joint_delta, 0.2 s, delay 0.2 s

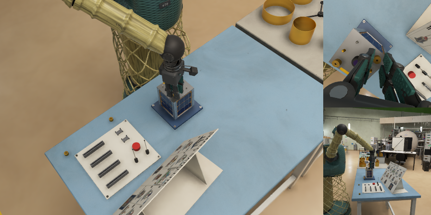R joints 145 34 29 115 -53 -57 10, 658 -216 1057, -1 0 -100, 58 -82 -1, 21. Torso joints 636. Base. Camera 1339 -562 2056, -53 22 -82, 49 87 -8

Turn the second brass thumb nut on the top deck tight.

R445564589500427430033500 B500500500
